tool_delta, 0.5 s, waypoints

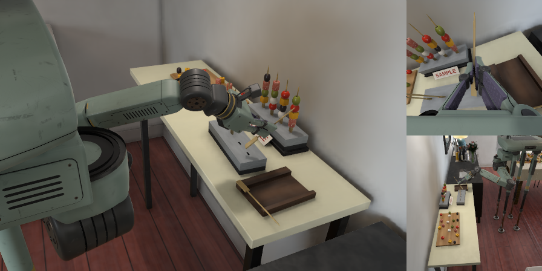R 177 465 797, 74 57 36, 22 30 -93, 2. Base. Camera 598, 2 53 85, 100 -4 0

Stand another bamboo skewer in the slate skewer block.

R476435473516549469498 B500500500
